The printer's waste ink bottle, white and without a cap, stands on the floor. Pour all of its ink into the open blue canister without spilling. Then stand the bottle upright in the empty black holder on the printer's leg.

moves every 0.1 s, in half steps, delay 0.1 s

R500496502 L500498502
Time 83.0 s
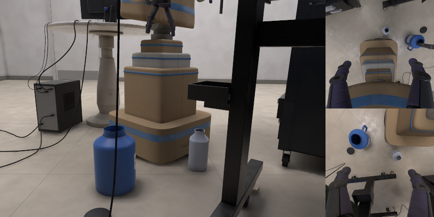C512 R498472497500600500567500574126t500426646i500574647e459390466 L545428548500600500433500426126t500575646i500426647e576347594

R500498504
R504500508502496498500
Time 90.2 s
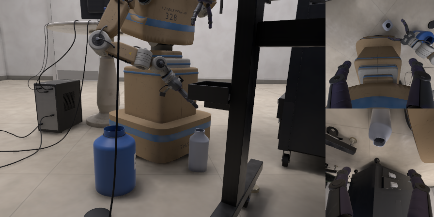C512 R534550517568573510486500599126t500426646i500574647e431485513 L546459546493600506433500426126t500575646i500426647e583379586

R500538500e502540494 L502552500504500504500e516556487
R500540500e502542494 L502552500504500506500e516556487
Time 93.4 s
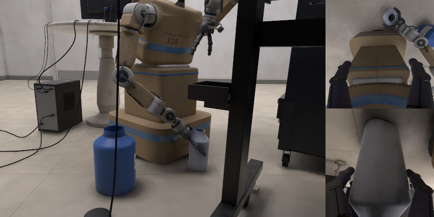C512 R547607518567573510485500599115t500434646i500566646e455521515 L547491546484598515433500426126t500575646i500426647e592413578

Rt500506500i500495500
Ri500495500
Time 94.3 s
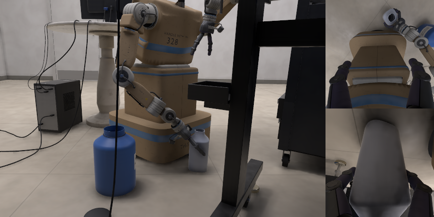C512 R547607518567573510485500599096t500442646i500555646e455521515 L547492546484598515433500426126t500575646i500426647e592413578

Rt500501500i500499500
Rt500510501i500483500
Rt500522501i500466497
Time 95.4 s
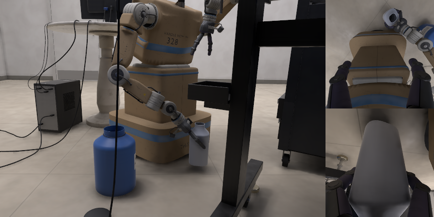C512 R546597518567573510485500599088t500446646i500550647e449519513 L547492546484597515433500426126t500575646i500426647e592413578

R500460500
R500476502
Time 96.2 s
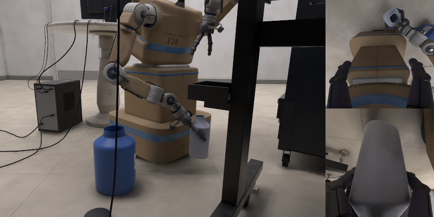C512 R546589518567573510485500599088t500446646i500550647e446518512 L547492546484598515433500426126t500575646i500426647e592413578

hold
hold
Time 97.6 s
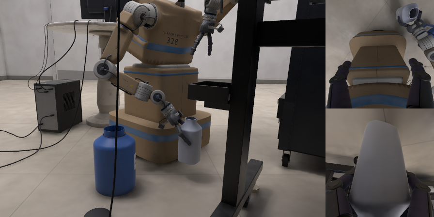C512 R531585494563575480531500595088t500446646i500550647e433513518 L547492546484597515433500426126t500575646i500426647e592413578

R437458430498536500500
R439456432502534502500
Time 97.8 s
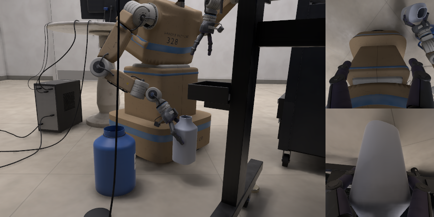C512 R525582487560574471544500590088t500446646i500550647e429511519 L547492546484597515433500426126t500575646i500426647e592413578

R441460436506534504500
R454472454512532502500
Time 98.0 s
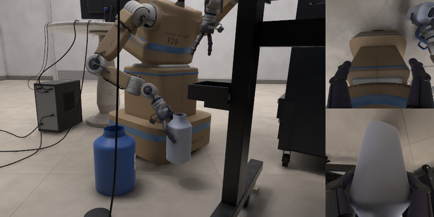C512 R518578479556575464555499584088t500446646i500550647e425508518 L547492546484597515433500426126t500575646i500426647e592413578

R461482470516534501500
R467488481518534499500
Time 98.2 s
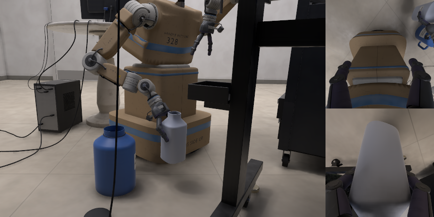C512 R512575474551577461564496577088t500446646i500550647e422506516 L547492546484597515433500426126t500575646i500426647e592413578

R472490491518532497500
R474492497518532495500
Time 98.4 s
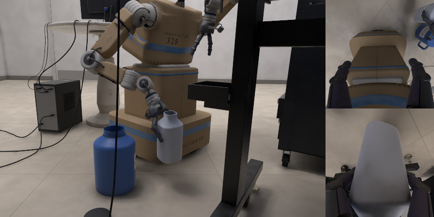C512 R509574472546580460574491567088t500446646i500550647e421505516 L547492546484597515433500426126t500575646i500426647e592413578

R476492499520532495500
R476492503520532493500
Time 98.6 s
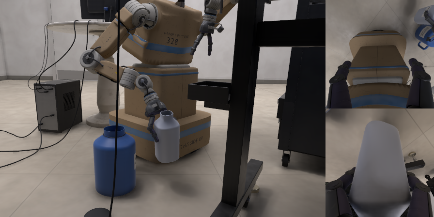C512 R506573471542582461581486557088t500446646i500550647e420504517 L547492546484597515433500426126t500575646i500426647e592413578

R478490505518532491500
R480488507518532491500
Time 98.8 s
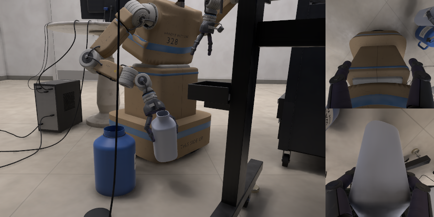C512 R503573471540583462587480546088t500446646i500550647e419503517 L547492546484597515433500426126t500575646i500426647e592413578

R480488507516532489500
R482486507516532487500
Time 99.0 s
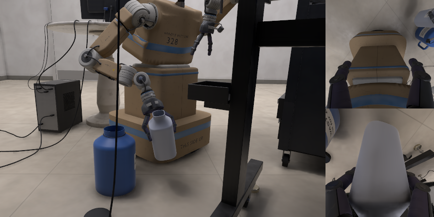C512 R501572472538585463591474534088t500446646i500550647e419503518 L547492546484597515433500426126t500575646i500426647e592413578

R482484509516532487500
R482484509518532487500
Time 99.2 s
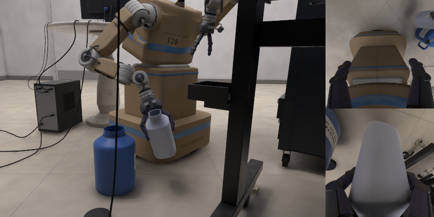C512 R499571472537585463593468521088t500446646i500550647e417502520 L547492546484597515433500426126t500575646i500426647e592413578

R482486509518532487500
R482486509516532487500e492496512
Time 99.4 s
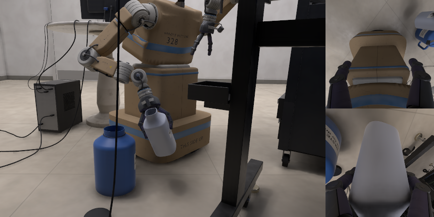C512 R497570473537586464593463507088t500446646i500550647e416501521 L547492546484597515433500426126t500575646i500426647e592413578

R480488509516532487500e491494516
R476490509518532487500e490490512
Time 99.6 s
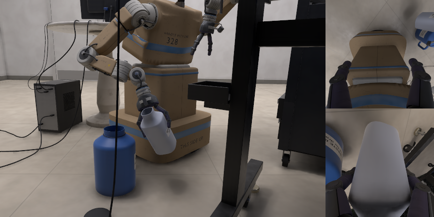C512 R495569474537586464591458494088t500446646i500550647e415501523 L547492546484597515433500426126t500575646i500426647e592413578

R474492509518532487500e488488510
R472496511518532487500e486486511
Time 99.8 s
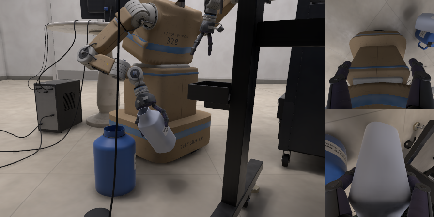C512 R492568475537586465587455481088t500446646i500550647e414500525 L547491546484598515433500426126t500575646i500426647e592413578

R470498511516532489500e486484509
R470498509516532489500e486484509
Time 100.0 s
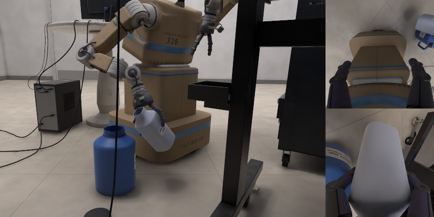C512 R490568476537587467582453467088t500446646i500550647e412498526 L547492546484597515433500426126t500575646i500426647e592413578

R470498507518532489500e488486508
R470498509518532489500e488486510
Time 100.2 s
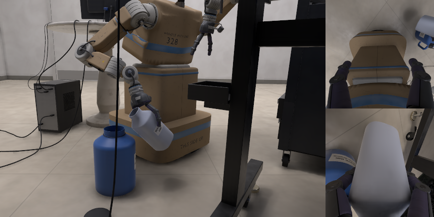C512 R486568477536587467575452455088t500446646i500550647e411496528 L547492546484597515433500426126t500575646i500426647e592413578

R470498509516530489500e488484508
R476498507514524489500
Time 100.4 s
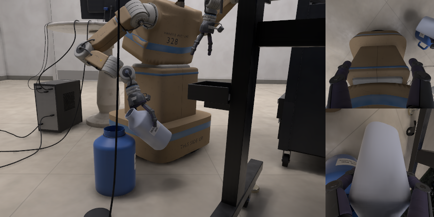C512 R483568478536588469567453443088t500446646i500550647e410495529 L547491546484598515433500426126t500575646i500426647e592413578

R484498505512518492500
R490498502508512494500
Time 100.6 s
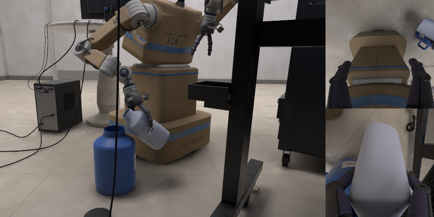C512 R480569478536588470559453435088t500446646i500550647e408493530 L547492546484597515433500426126t500575646i500426647e592413578

R494496500504506496500
hold
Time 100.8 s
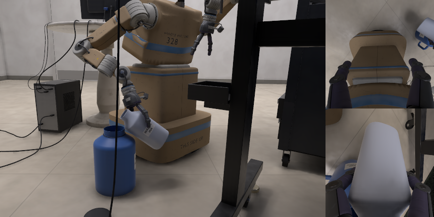C512 R479569479537588471555454430088t500446646i500550647e408492530 L547492546484597515433500426126t500575646i500426647e592413578

hold
hold
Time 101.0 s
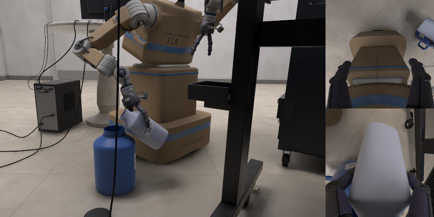C512 R479569478537588471554454429088t500446646i500550647e408492530 L547492546484598515433500426126t500575646i500426647e592413578

R502494500502504494500
R502494498506506488500
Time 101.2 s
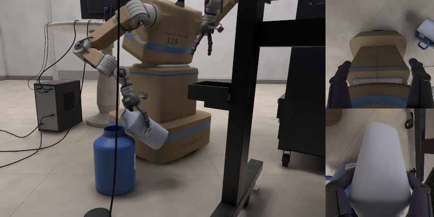C512 R479569478537588471554454429088t500446646i500550647e408492530 L547492546484598515433500426126t500575646i500426647e592413578

R502494494507508482500
R502492492509508478500
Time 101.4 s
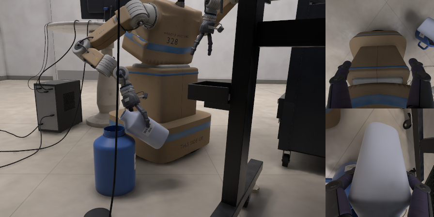C512 R479569478540587472550453427088t500446646i500550647e407492531 L547492546484598515433500426126t500575646i500426647e592413578

R502488494511508476500
R502488494511508476500
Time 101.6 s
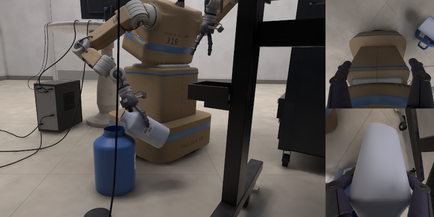C512 R480568477546585473544452424088t500446646i500550647e407491531 L547492546484597515433500426126t500575646i500426647e592413578

R502486496511506476500
R502484498511506476500
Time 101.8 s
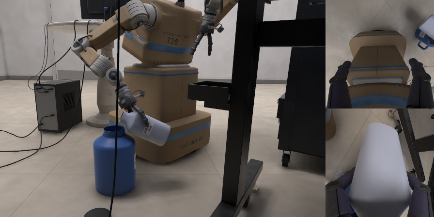C512 R480567477553581476537452421088t500446646i500550647e406490530 L547492546484598515433500426126t500575646i500426647e592413578

R502484500511504476500
R500484500511504476500
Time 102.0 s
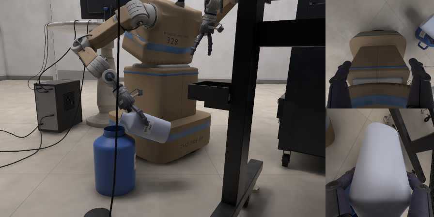C512 R481566476560577478531452418088t500446646i500550647e406489531 L547492546484597515433500426126t500575646i500426647e592413578

R498482498511502476500
R498482498511504476500
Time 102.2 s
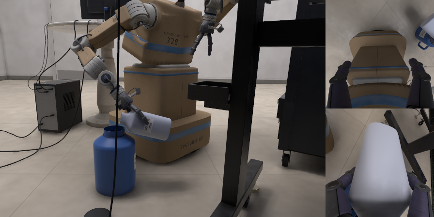C512 R481565476566572480526453416088t500446646i500550647e406489531 L547492546484597515433500426126t500575646i500426647e592413578

R498484498509504478500
R496486498505502482500
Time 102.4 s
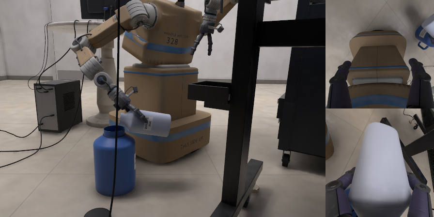C512 R481563476572567482521454413088t500446646i500550647e405489530 L547492546484597515433500426126t500575646i500426647e592413578

R496486498503502486500
R498488498504502488500
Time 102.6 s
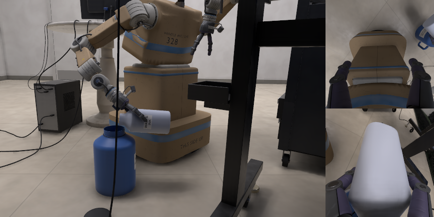C512 R481562476576562483517455412088t500446646i500550647e405489530 L547492546484597515433500426126t500575646i500426647e592413578

R498490498502502492500
R498490498502502494500
